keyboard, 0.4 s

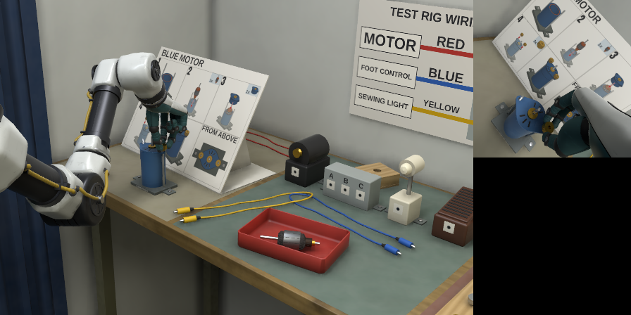R -162 498 1305, 0 100 0, 42 0 91, 11, tips 13 33 124, 25 60 126, 6 59 125, -9 40 63, -21 39 57. Base. Camera 1477, 1 38 93, 100 -2 0

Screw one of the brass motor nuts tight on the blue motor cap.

> a1 e47 x11 thumb 1 1 0 index -1 -2 -1 middle 0 -1 0 ring -1 0 -4 little 1 1 -1
